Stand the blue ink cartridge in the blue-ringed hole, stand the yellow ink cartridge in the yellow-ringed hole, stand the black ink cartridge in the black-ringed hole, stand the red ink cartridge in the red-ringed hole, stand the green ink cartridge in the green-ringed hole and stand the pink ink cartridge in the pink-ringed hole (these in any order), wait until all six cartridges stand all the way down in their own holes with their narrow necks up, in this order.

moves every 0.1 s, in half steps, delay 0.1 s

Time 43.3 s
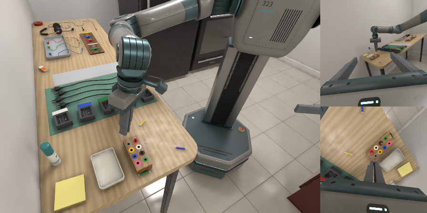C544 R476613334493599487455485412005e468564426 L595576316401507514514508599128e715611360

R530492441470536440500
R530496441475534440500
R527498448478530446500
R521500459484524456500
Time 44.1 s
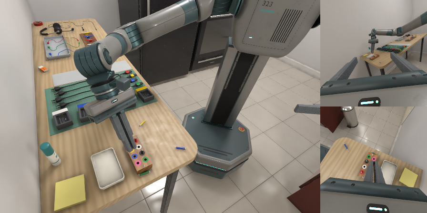C544 R483613320534587464428500431005e470572427 L595576316401507514514508599128e715611360

hold
R502498501
hold
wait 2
R511506492
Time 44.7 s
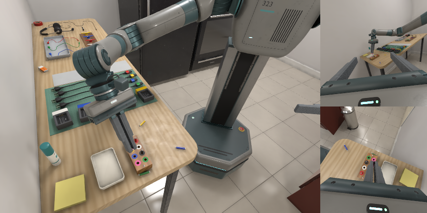C544 R483613320535586464428500431005e470572427 L595576316401507514514508599128e715611360

R519514481501500503500
R527520473
R528522472
R526520475
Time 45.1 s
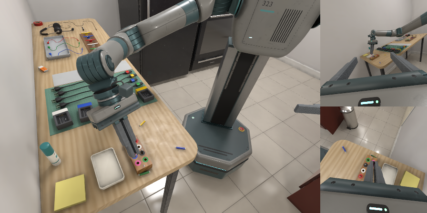C544 R486617316534587464428500431005e472574423 L595576316401507514514508599128e715611360

R522516480
R516510486498502499500
R512506490
R506504496494500495500
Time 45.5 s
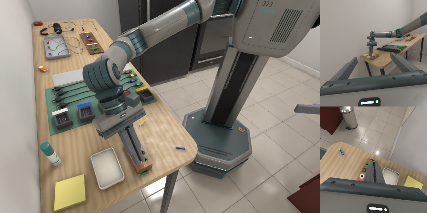C544 R489619313534587464427500431005e474575421 L595576316401507514514508599128e715611360

R504502500489500490500
R501500503482500482500
R500500504474500476500
R497498505468500470500
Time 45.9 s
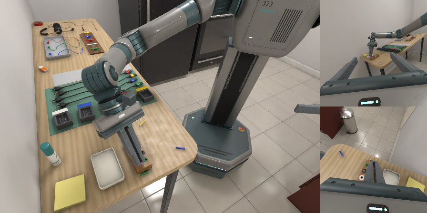C544 R489620313542580457428500431006e474579425 L595576316401507514514508599128e715611360

R496498507465500468500
R495500509465500468500
R493502510466500469500
R493506510471500474500
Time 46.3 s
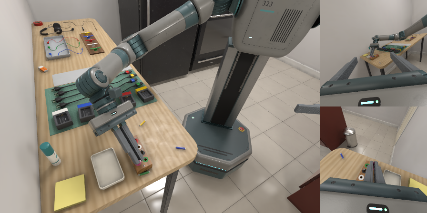C544 R489619314556559442428500431006e475587434 L595576316401507514514508599128e715611360

R494510508475500478500
R495510506483500485500
R497510505491502491500
R501504503496502495500
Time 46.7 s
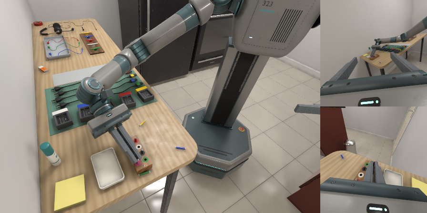C544 R488621314562545436428500431006e477593437 L595576316401507514514508599128e714611360

R501500503
hold
hold
R501498503500498500515
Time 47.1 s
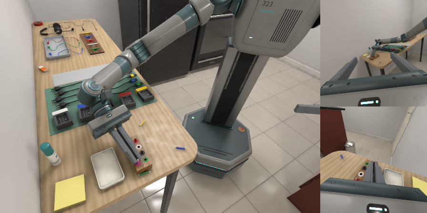C544 R487621315561544435427500431006e478594438 L595576316401507514514508599128e714611360

R501498503500498500510
hold
hold
hold
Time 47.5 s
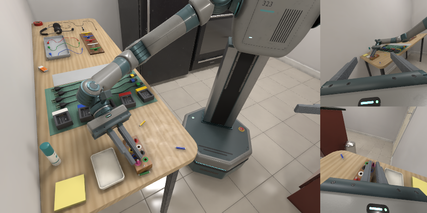C544 R487621315562544435428500431016e478593438 L595576316401507514514508599128e715611360

hold
R502494501499500502500
R503482504497498505500
R503468508494492512500
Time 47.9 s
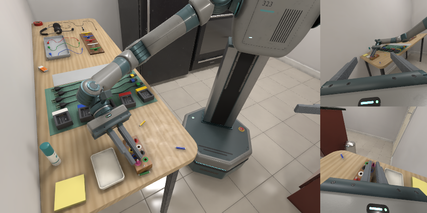C544 R487621315562544435428499431016e477593438 L595576316401507514514508599128e715611360

R506462510484480528500
R510464512474468543500
R519472512464454558500
R523476512458444568500
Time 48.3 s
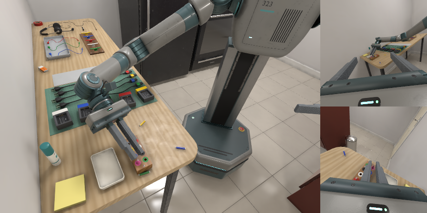C544 R488615316562549439443475422016e475590438 L595576316401507514514508599128e715611360

R527480514455436571500
R529480513454432573500
R531484514453428570500
R534484513454426568500
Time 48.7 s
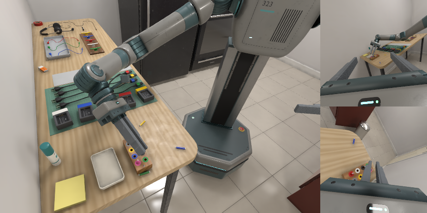C544 R493612318561560448494438422016e475587435 L595576316401507514514508599128e715611360

R537488512454422564500
R538488513456420560500
R540490514456418559500
R542492515457416557500
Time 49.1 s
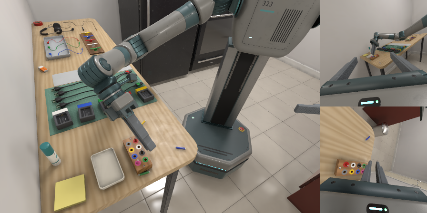C544 R499611320558570458551428452016e475584430 L595576316401507514514508599128e715611360

R544492516456414554500
R545496518458410551500
R545496518458408546500
R545500521460408543500
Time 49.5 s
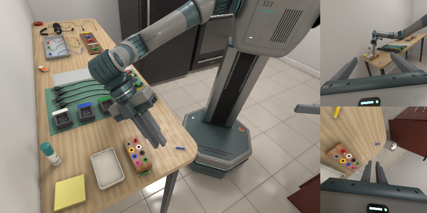C544 R506610323555578469583444506016e475582425 L595576316401507514514508599128e715611360

R545500521461406541500
R544504525462404539500
R544506525464402535500
R543510526466400532500
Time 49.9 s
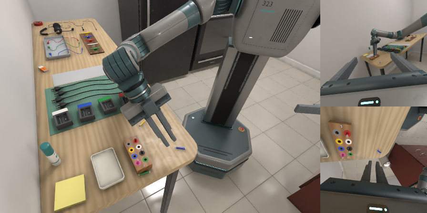C544 R514611327550584480573471563016e477581421 L595576316401507514514508599128e715611360

R542518528467400528500
R540526527469402525500
R533538524475416519500
R525544517482436513500
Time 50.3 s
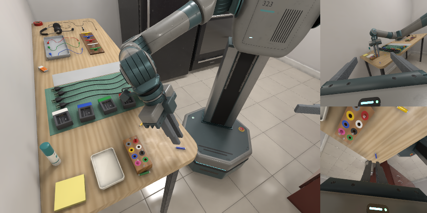C544 R520616331545589492528495596016e479581417 L595576316401507514514508599128e715611360

R514542512490462506500
R508532506
R503518504
hold
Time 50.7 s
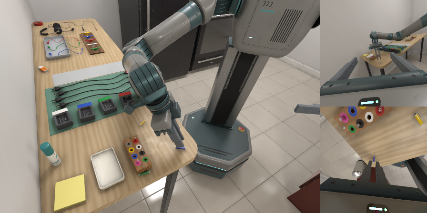C544 R522622332543590496512499599016e480583417 L595576316401507514514508599128e715611360

hold
hold
R502498501
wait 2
R501506503
R501516503498498499500
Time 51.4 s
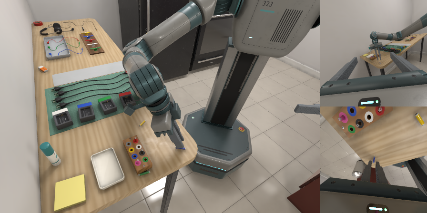C544 R522623332543590495512499599016e480583417 L595576316401507514514508599128e715611360

R501524503
R501526503
R501522503
R501518503
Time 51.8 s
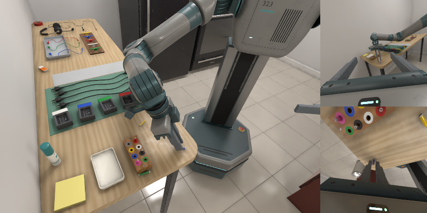C544 R522627333544590495511500599016e480585418 L595576316401507514514508599128e715611360

R502512501
R502508501
hold
hold
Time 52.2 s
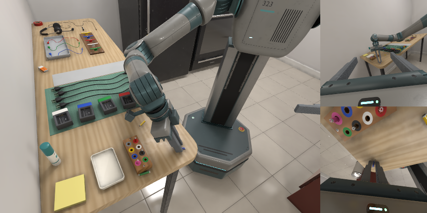C544 R522629332544590495511500599016e481586418 L595576316401507514514508599128e715611360

hold
hold
R501500503499500502484
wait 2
R502500501500500500500
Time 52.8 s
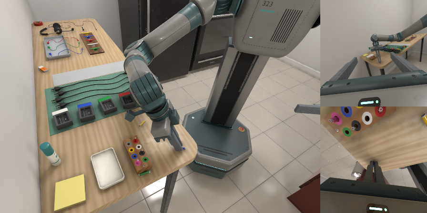C544 R522629333543590495511500599006e481586419 L595576316401507514514508599128e715611360

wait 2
R500496500
R500482500
R498464499503506499500
R493446496509524500500
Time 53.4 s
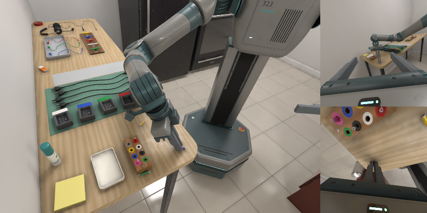C544 R522627332544590495512500599006e480585418 L595576316401507514514508599128e715611360

R483438494517546498500
R472444488527568496500
R464456486532586494500e489474495
R459468483538596492500
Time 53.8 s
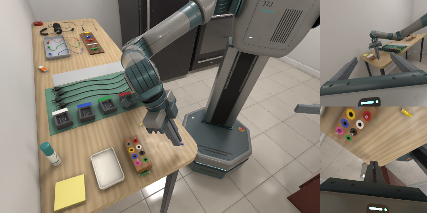C544 R518618330543590492545486588006e479581417 L595576316401507514514508599128e715611360

R456476484538602492500
R454482485537604490500
R453486487537604490500
R452488489536604487500
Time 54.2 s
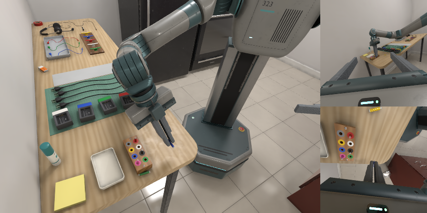C544 R510614328541590487585467541006e477579418 L595576316401507514514508599128e715611360

R453490491535602484500
R452492493536602483500
R452494493534604482500
R453496496535604480500
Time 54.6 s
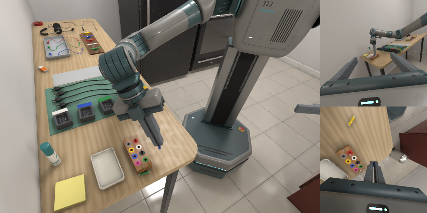C544 R501613326540590481587456478006e476578420 L595576316401507514514508599128e715611360

R454496499535604480500
R455498500534602477500
R457498500532602476500
R459498501533602474500
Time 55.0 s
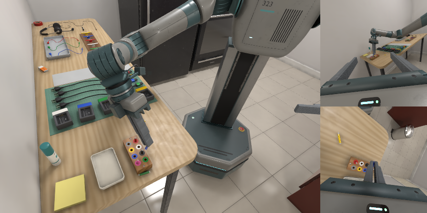C544 R493613325538589475550458424006e475579423 L595576316401507514514508599128e715611360

R461496502533602472500
R462498503533602470500
R462498503532602469500e494502515
R465498502532602469500e494502515
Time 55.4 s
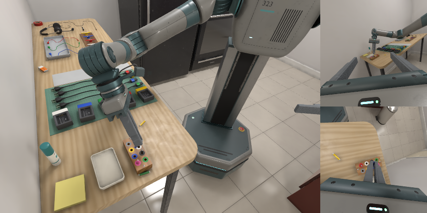C544 R486613325537588470489472405006e474579426 L595576316401507514514508599128e715611360

R467498503530600468500
R474498502526586471500
R479498501519570476500
R487498500513548484500
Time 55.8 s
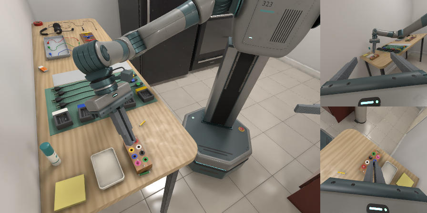C544 R481613325535587465438494422006e473580429 L595576316401507514514508599128e715611360

R493498501507530490500
R496498503505514494500
R501498503
hold
